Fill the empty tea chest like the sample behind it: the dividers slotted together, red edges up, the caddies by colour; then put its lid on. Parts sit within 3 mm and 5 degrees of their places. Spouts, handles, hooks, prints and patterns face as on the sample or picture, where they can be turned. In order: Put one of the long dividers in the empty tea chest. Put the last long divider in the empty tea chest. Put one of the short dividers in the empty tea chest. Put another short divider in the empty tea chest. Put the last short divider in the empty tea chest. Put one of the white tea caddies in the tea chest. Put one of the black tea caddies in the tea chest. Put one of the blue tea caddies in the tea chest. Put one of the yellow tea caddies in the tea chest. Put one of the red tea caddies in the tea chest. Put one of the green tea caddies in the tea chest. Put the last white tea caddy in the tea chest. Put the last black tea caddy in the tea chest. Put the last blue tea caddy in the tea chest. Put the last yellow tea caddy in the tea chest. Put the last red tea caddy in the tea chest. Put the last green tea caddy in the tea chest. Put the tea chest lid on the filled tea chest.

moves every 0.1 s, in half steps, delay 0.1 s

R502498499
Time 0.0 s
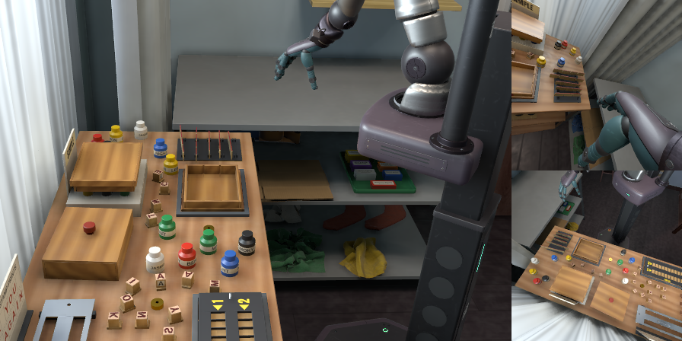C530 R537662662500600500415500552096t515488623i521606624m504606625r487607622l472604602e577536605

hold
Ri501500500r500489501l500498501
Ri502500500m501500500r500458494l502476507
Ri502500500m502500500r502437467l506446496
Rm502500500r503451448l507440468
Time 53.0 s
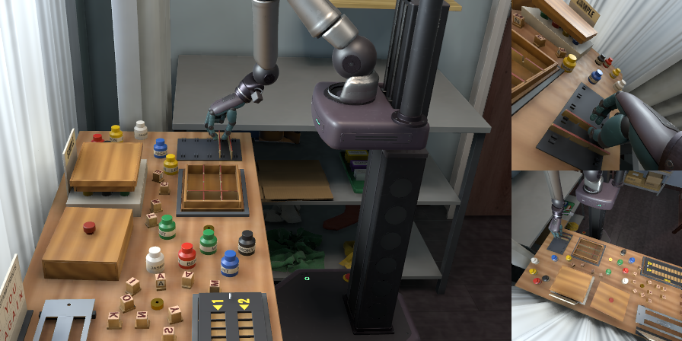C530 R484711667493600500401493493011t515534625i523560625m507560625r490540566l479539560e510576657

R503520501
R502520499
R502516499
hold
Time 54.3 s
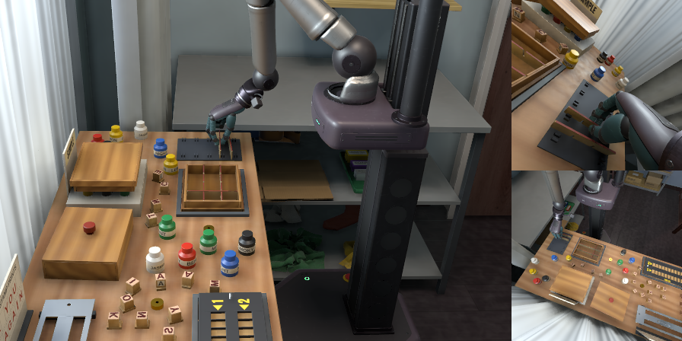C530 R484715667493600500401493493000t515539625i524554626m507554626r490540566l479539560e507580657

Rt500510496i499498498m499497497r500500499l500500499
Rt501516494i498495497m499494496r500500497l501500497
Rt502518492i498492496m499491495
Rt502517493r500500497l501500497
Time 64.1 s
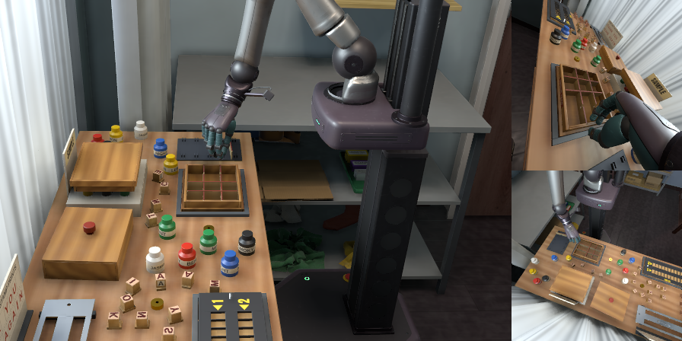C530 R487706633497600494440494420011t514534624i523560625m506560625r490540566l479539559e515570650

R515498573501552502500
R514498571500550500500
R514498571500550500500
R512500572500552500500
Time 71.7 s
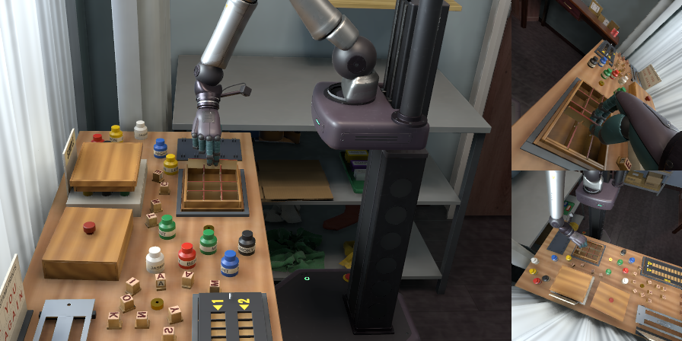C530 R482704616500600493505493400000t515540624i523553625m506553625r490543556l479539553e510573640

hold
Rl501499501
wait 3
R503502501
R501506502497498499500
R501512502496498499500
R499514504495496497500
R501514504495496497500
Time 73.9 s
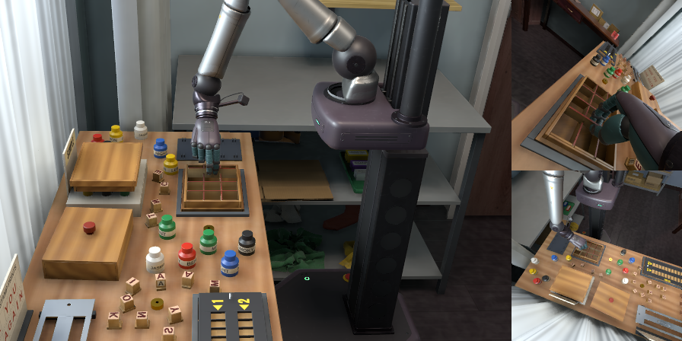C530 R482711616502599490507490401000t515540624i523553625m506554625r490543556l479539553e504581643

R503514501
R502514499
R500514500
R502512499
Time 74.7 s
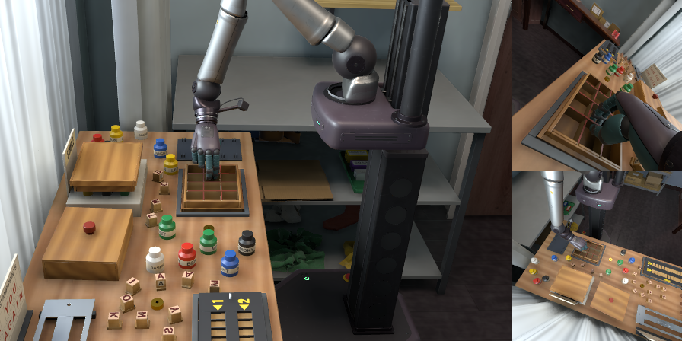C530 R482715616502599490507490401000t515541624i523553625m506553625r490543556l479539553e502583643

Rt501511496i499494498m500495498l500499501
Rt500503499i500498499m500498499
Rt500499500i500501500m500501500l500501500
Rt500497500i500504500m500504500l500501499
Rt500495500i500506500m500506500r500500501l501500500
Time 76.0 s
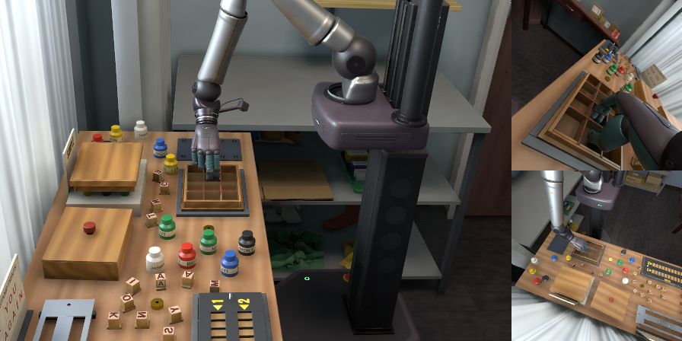C530 R482715616502599490507490401020t515529624i523564625m507564625r490541562l478539559e502583643

R496434474502512499500r500500502
R489420447502522499500r500500502
R478426412504532499500r500500502e557440461
R472444385504540499500e546454454
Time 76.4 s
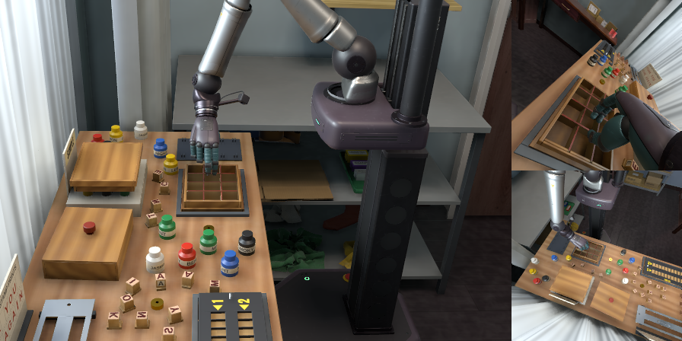C530 R480706612501600491501491400020t515529624i523564625m507564625r490541565l478540559e509574639

R465466366504544499500
R462482357504546499500
R463490352504546499500
R463494352504548499500
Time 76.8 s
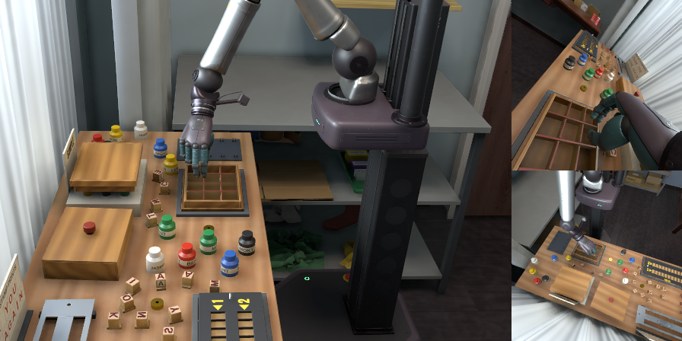C530 R475701592501600493478493403020t515529624i523564625m507564625r490541566l478540559e513571630

R463496352504548499500
R463498352504548501500
R461498353504548501500
R461498353504546501500
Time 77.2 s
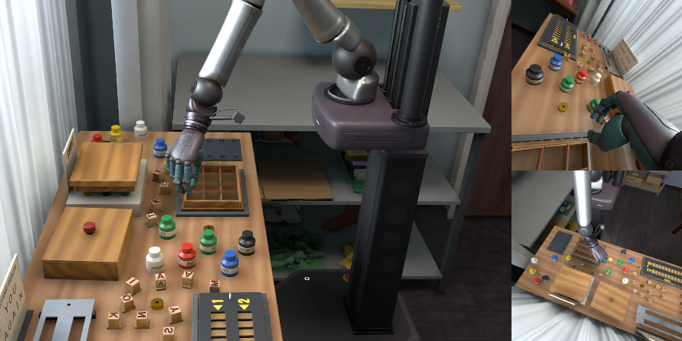C530 R469700569500600495455496411020t515529624i523564625m507564625r490541566l478540559e514573619

R463498352504546499500
R463498352504546499500
R463498352504548499500
R462498355504546501500
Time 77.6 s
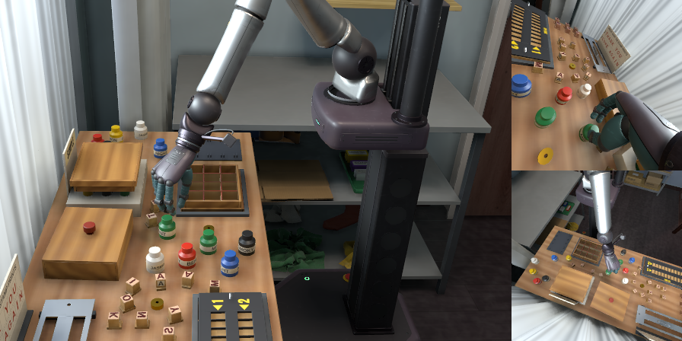C530 R463700547500600498434498424020t515529624i523564625m507564625r490541566l478540559e515578605

R465500366503540501500
R471506383503532501500
R481516420501522502500
R487524454501514502500
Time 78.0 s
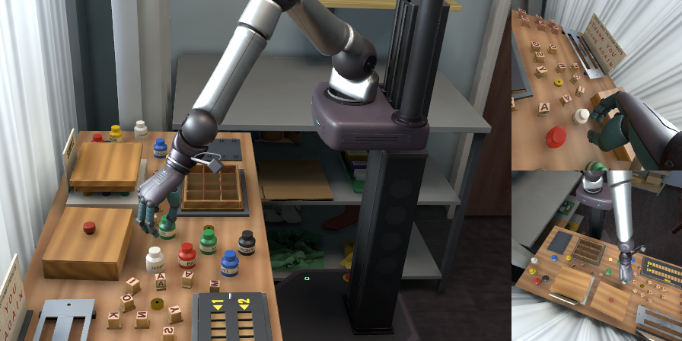C530 R458701526500600500420500440020t515529624i523564625m507564625r490541566l478540559e518586591

R494520481
hold
hold
hold
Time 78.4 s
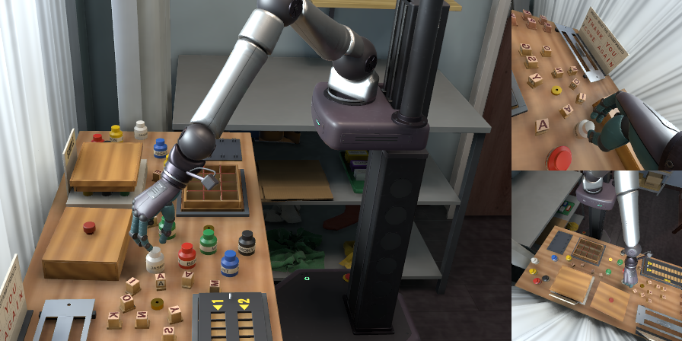C530 R456704522500600500418500443020t515529624i523564625m507564625r490541566l478540559e519589587

R503500501
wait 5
R501498504
R502498506
hold
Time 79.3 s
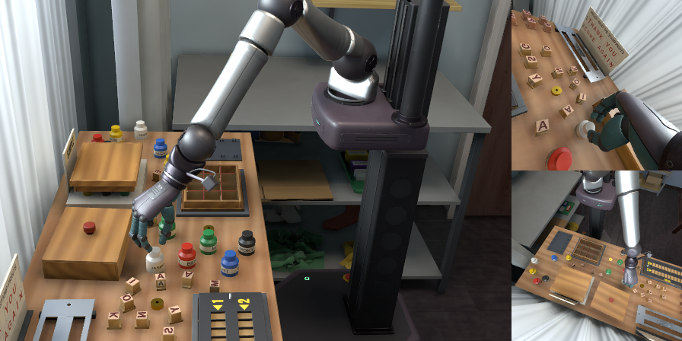C530 R456704522500600500418500443020t515529624i523564625m507564625r490541566l478540559e519589587

hold
hold
Rt500499500i500502500m500502500
R501502502t500494500i500506500m500506500
R499510504499500498500
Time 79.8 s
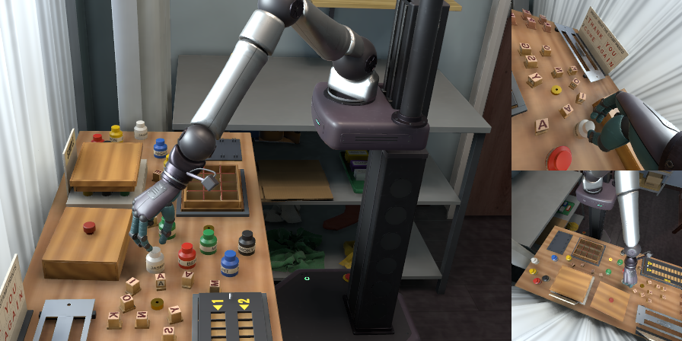C530 R456704523500600500418500443022t515528624i523565625m507565625r490541566l478540559e519589587

R499520504
R501526504
R503526501500500500500
R503522501
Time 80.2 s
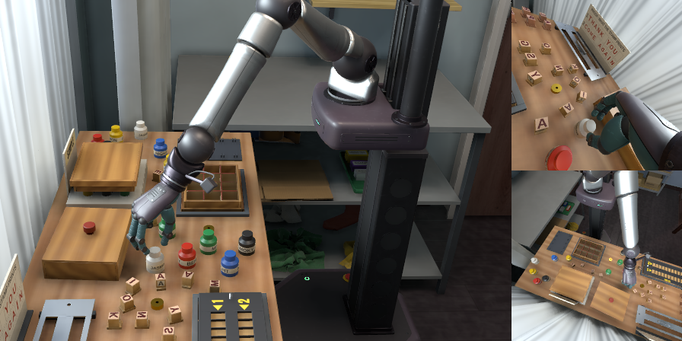C530 R456707523501600500418500443032t515523624i523570625m507570625r490541566l478540559e518591586

hold
hold
hold
hold
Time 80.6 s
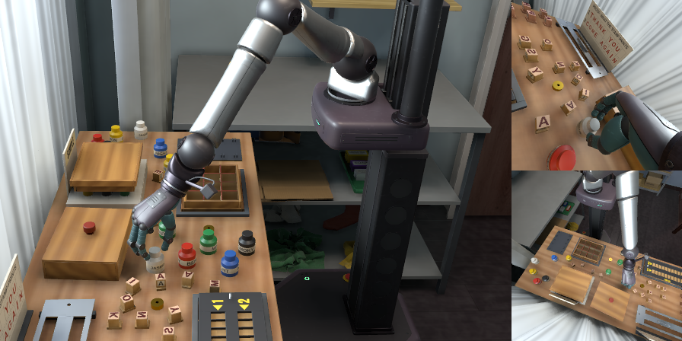C530 R456710523500600500418500443032t515523624i523570625m507570625r490541566l478540559e519593584

R503498501t500505500i500495500m500495500
hold
Ri500495500m500495500
Rt500503500i500495500m500495500
Rt500503500i500495500m500495500
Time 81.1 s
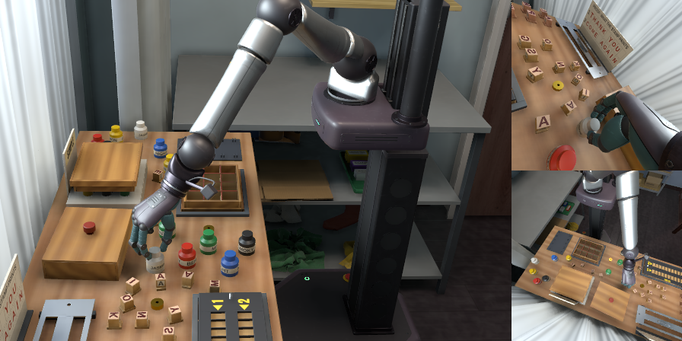C530 R456710523500600500418500443022t515528624i523565626m507565625r490541566l478540559e519593584

Rt500499500i500499500m500495500
Rt501506499i500498499m500498499
Rt502513497i499495498m499496498r500500497l501500498
Rt502516496i499493498m499496497
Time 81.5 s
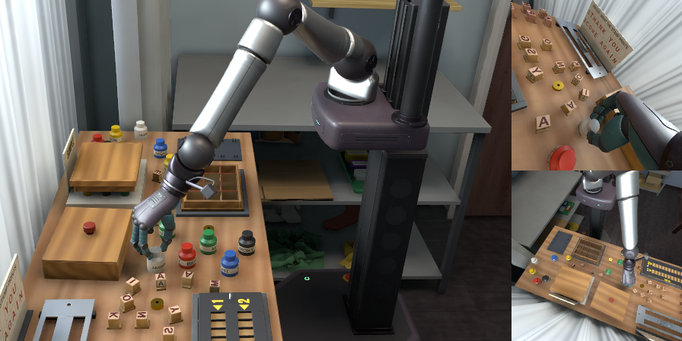C530 R456710523500600500418500443020t515527624i524563625m507562626r490541566l478540559e519593584

Rt501514496m499494497r500500497l501500497
R501494502t501515496i499491498m500493497r500500497
R501480502l500500498
R502460506500498500500i499491497r500500497l500500498
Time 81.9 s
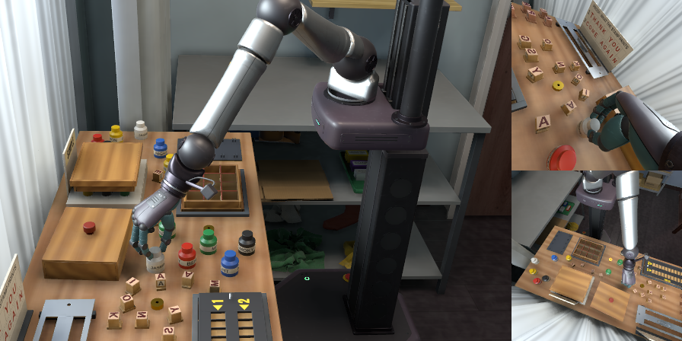C530 R456710523500600500418500443018t515529624i524562626m506562625r490540562l479540556e519592585

R509432522500492500500t501516495l500500498
R518412544500486500500m500492497r500501497l500501498
R531412576500478500500t502517495l500501498
R541428607500472500500i498491497r500501498l500501498
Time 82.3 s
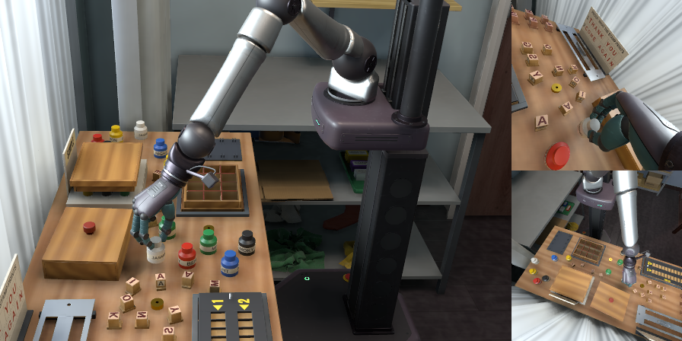C530 R457700526500600500420500440018t514529624i524562625m507562625r490541559l479540553e518583594

R549454627500468500500
R553474638500466500500m499492497r499501498l500501499
R556488642500464500500
R558496643500464500500
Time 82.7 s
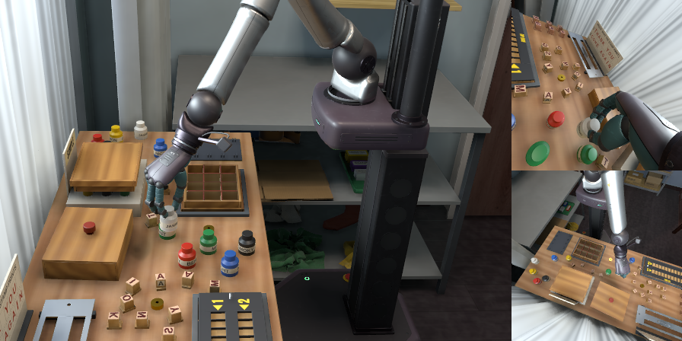C530 R464693545500600500431500428018t514529624i524562625m506562625r490542556l478541551e517572612

R555500640499466498500
R554500636499466498500
R552500630499468498500
R549498627500468500500
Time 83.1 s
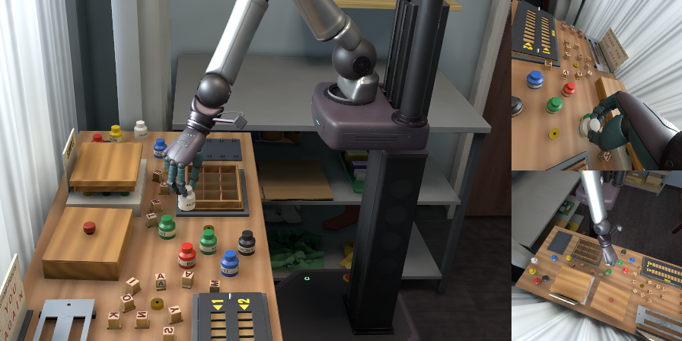C530 R472693566500600501445501417018t514529624i523562625m506562625r490542556l478542551e513571639

R550498629500468500500e491568740
R551498633498468501500
R553496638497468499500
R554496642497466499500
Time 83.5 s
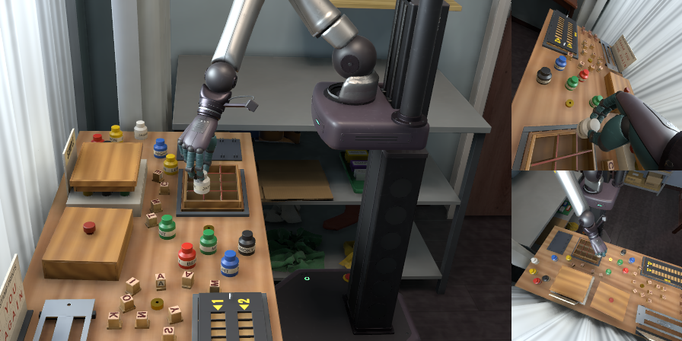C530 R479693586500600501460501408018t514529624i523562625m506562625r490542556l478542551e513582675

R552494643498464501500
R555494644498464501500
R552500637498466501500
R547514621500472500500
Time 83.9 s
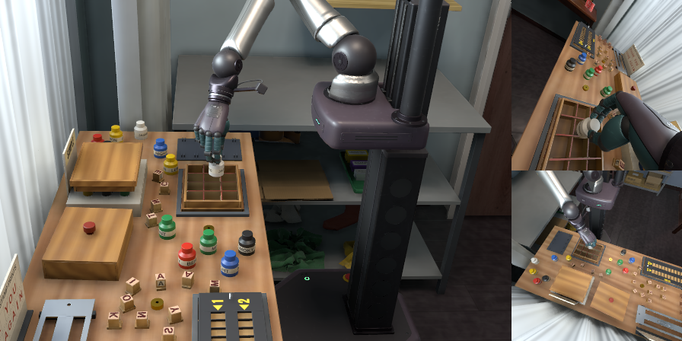C530 R487693607500600500477500403018t514529624i523562625m506562625r490542556l478542551e529601707

R537528595500478500500e588582577
R524538562
R514536531501492497500
R506524513
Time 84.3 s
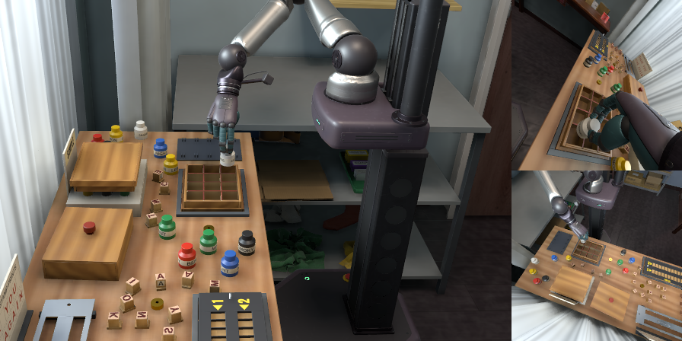C530 R492696622499600499488499401018t514529624i523562625m506562625r490542556l478542551e539612717

hold
hold
hold
hold
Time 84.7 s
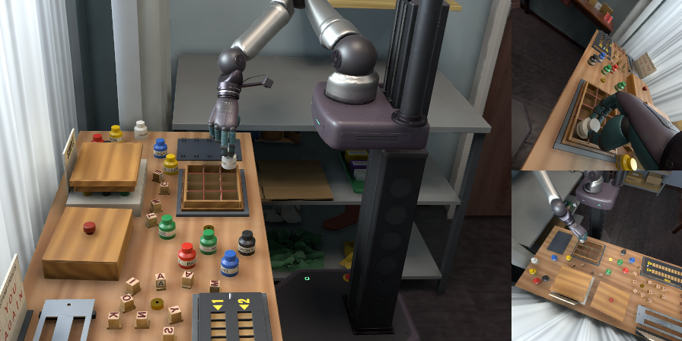C530 R493699623500600500489500401018t514529624i523562625m506562625r490542556l478542551e539613717

hold
hold
R501500497
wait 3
R502502499498500501500
R500504500498502501500
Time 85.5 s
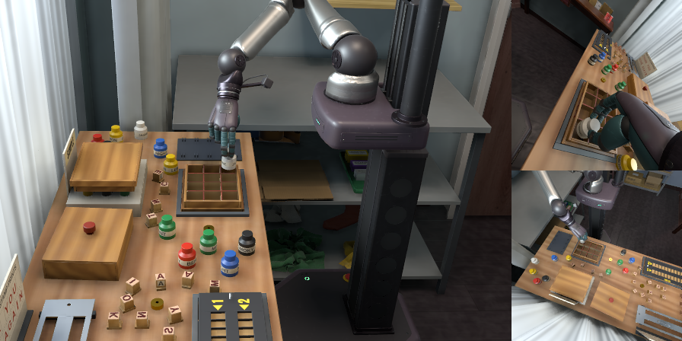C530 R493699622500600500489500401018t514529624i523562625m506562625r490542556l478542551e539613717

R500510500
R500516500
R502524499
R502530499
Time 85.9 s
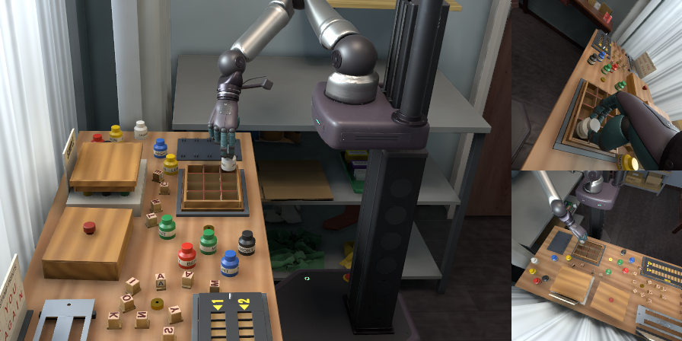C530 R492701623500600499488499401018t514529624i523562625m506562625r490542556l478542551e538614717

R502534499
R502536499
R502530499
R502524499
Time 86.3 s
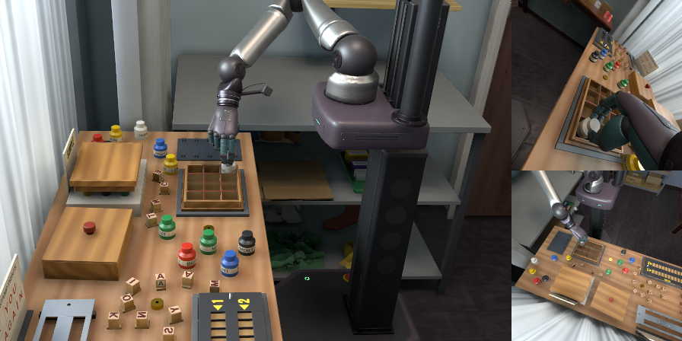C530 R492706623500600499488499401018t514529624i523562625m506562625r490542556l478542551e536617717

hold
hold
hold
hold
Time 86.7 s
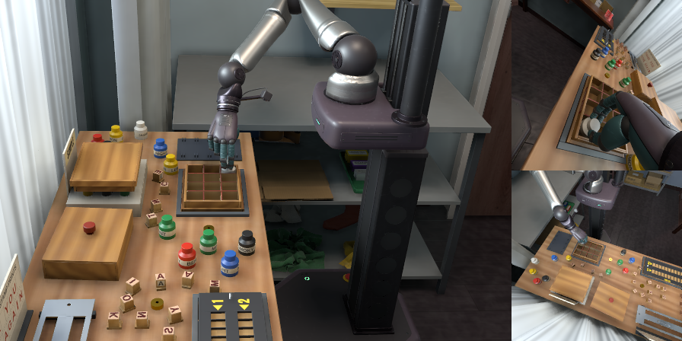C530 R492708623500600499488499401018t514529624i523562625m506562625r490542556l478542551e536617716

Rt502509498i499495499m500496499
Rt501500500i500499500m500499500
Rt500498500i500502500m500502500
Rt500496500i500504500m500504500
Rt500495500i500508500m500508500r500499502l500499501
